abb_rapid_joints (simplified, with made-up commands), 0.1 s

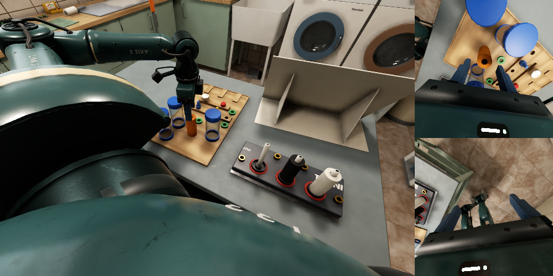R joints 0 122 12 124 -58 81 -123, 327 -335 294, 1 -1 -100, -38 -92 1, 110. L joints 76 94 -83 115 -92 83 -24, 334 449 127, 0 0 -100, 72 70 0, 58. Torso joints 434. Base. Head 50 49. Camera 80 59 518, 42 50 -76, 76 -65 0
T_ROB_R: MoveAbsJ [-0.1,122.0,12.0,123.8,-57.9,81.2,-122.6], v10, fine, tool0;
T_ROB_R: g_MoveTo 110.0;
T_ROB_L: MoveAbsJ [76.0,93.6,-83.1,115.2,-92.4,83.3,-24.0], v10, fine, tool0;
T_ROB_L: g_MoveTo 58.0;
Set_torso [433.9];
Set_base [0.0,0.0,0.0];
Set_head [49.6,49.2];

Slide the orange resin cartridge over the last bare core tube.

T_ROB_L: MoveAbsJ [75.3,93.4,-83.6,115.0,-93.1,82.2,-23.8], v80, fine, tool0;
Set_head [49.4,49.2];
